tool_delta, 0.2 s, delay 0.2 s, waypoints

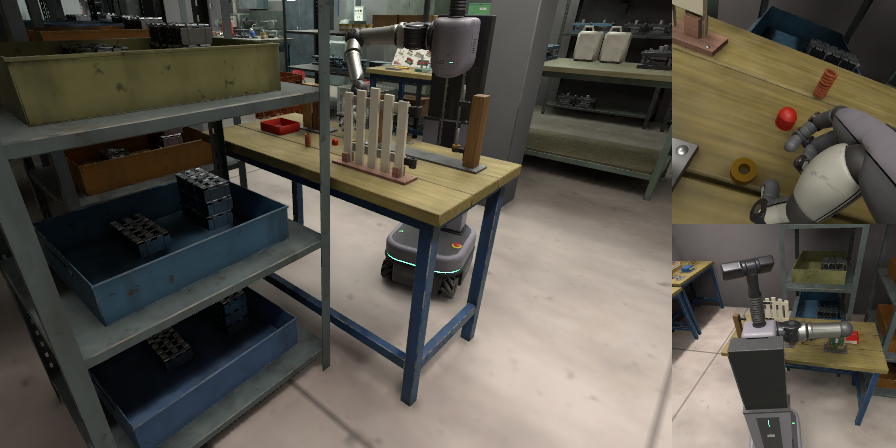R 67 436 1665, 25 88 -40, -85 0 -52, 20, tips 13 17 91, 14 62 91, 6 37 63, -9 34 55. Base. Camera 1273, 0 46 89, 100 -1 0

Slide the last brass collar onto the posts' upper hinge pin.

R505500520500501500501t500500500i500500500m500500499r500500500 B500500500
